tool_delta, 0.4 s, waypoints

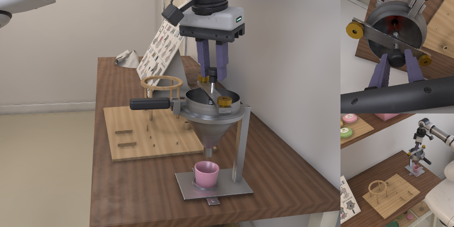R 88 165 624, 15 98 16, -78 1 63, 27. Camera 429, 1 38 93, 100 -2 0

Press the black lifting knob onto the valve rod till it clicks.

R503499513499502500474
